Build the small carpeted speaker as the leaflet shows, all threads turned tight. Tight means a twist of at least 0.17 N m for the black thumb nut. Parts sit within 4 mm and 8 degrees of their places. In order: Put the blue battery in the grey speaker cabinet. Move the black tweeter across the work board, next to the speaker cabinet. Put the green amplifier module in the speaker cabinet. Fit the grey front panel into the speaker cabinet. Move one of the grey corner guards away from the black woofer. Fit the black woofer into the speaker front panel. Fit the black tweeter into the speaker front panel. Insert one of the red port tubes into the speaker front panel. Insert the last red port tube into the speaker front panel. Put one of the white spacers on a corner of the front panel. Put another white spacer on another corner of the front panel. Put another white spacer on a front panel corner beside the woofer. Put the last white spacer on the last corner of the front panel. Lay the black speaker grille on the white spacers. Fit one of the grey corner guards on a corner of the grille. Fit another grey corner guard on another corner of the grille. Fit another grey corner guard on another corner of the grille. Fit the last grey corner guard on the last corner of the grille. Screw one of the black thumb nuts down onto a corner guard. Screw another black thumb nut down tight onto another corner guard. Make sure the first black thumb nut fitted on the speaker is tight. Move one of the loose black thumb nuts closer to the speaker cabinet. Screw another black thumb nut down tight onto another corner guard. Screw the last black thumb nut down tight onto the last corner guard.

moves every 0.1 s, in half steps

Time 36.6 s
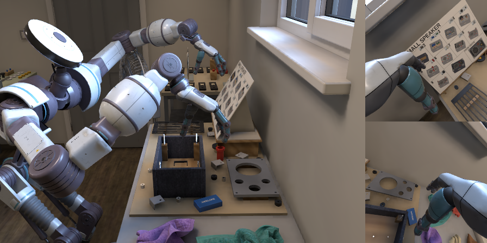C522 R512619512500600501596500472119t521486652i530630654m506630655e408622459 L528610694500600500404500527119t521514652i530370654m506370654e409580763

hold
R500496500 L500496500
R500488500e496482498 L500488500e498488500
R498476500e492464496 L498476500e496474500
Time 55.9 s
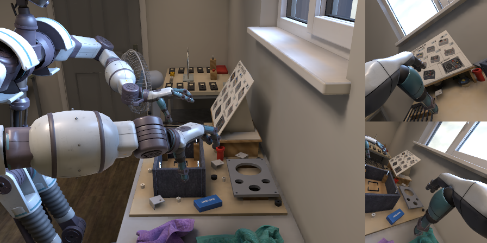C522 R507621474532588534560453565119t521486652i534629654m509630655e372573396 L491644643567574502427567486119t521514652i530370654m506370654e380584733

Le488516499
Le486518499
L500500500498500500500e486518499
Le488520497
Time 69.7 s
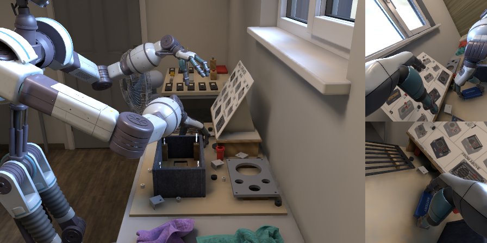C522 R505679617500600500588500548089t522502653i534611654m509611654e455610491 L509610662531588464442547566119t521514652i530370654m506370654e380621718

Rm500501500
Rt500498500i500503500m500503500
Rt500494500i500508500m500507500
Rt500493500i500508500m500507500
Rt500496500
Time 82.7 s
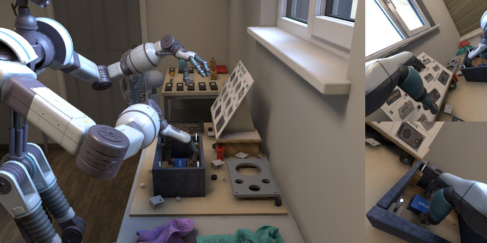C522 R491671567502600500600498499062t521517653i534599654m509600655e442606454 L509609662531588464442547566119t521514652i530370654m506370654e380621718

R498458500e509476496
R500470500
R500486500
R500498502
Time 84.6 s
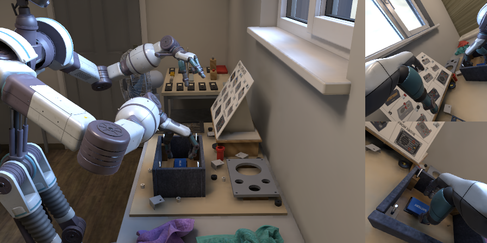C522 R491664566503600500600497501062t521517653i534599654m509600655e443602453 L508612661532588465444547568079t521512652i521378655m508446593e379622718

R508432452500486492500e478452441 L463564452517522480500t500491501i500513501
R509420432500482490500e463438417 L463584435524532469500t500490501i500510500
R511420416503476488500e441436399 L473596425528540462500t500489500i500509500
R513428406503472486500e420440390 L488604423531546456500t500490500i500504500
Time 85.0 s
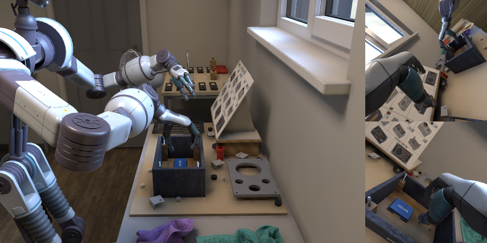C522 R494648552511599501598489516062t521517653i534599654m509600655e436590437 L502630648545584471474543586059t522498654i522392655m508446593e373632713

R517436397504470483500e400442387 L504600427532548452500t500491500i500503500
R519448391506468483500e383446389 L515598432530548452500t500501500i500502500
R518462385506466483500e371450396 L527596434527548451500t500498500i500507500m500500497
R517472381508464483500e366454407 L539594433525548450500t500500499i500501500m501500500
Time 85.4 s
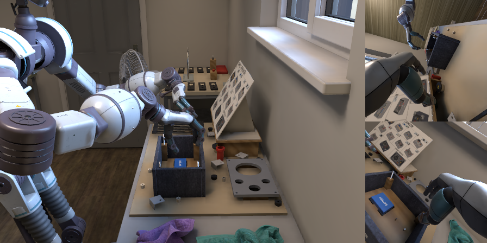C522 R498637529523597508589476538062t521517653i534599654m509600655e413579414 L507650633563570468520525595053t522494654i522397655m508446592e376643702

R518484377510464484500e371456423 L551594436522544452500t500498500i500499500m500500501
R521496375512464484500e383458440 L560590441519538455500t500497500
R520500396512472486500e415464462 L554562456514528468500i500502500m499500500
R515502430508484492500 L533532475508514483500t500493500i501508500m500500496
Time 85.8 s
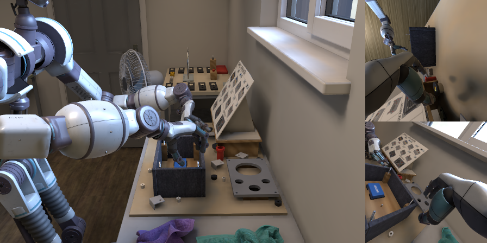C522 R502635507530593521575463555062t521517653i534599654m509600655e389570401 L518665621572556458547505588050t522491654i522396655m508446593e387651689

R509508457505490497500 L515516491504506493500t500499500i500499500m501500500
R504506468503492497500 L509512496m500500501
R505504464503492497500 L511508497503502497500m500500502
R505506462503492497500 L512510495503502497500
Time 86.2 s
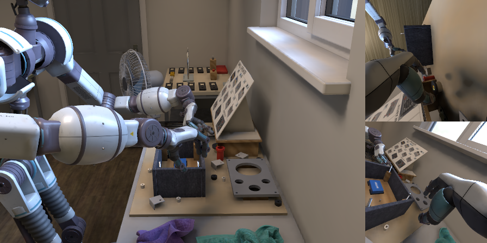C522 R503636499531592525571460558062t521517653i534599654m509600655e385567399 L521668620573554457550502587050t522490654i522394655m508446593e389651686

R508506461503492497500 L510510492501502496500
R507508463503492497500 L508506494500502498500
R507508463502492499500e484516496 L504502499
R507510463502492499500 L502500500
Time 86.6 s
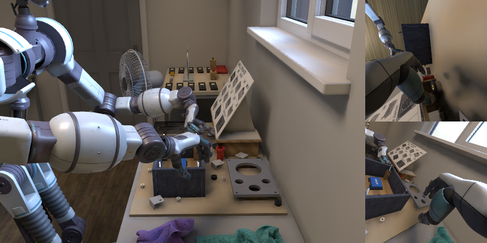C522 R505638491531591529566458562062t521517653i534599654m509600655e382566398 L522669620573553457551501586050t522490654i522394655m509446593e391652685

R505510462503492497500 L502502500
R508506461503492497500 L502500499500500498500
R506510460503492497500
R509512455503492497500
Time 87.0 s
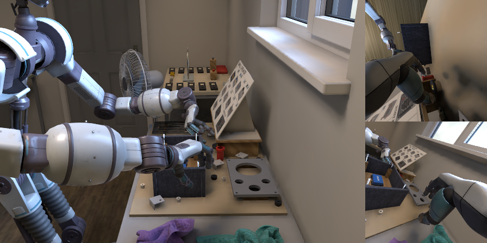C522 R506640483532589533562455564062t521517653i534599654m509600655e379571398 L522669619573553457551501586050t522490654i522394655m509446593e391652685

R509512455503494497500
R505508472
hold
R500500502500500500500
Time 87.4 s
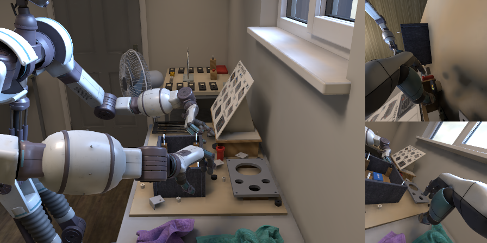C522 R507641478532588534560453565062t521517653i534599654m509600655e377574398 L522669619573553457551500586050t522490654i522394655m509446593e391652685

hold
hold
L513510489
L526518478502502500500
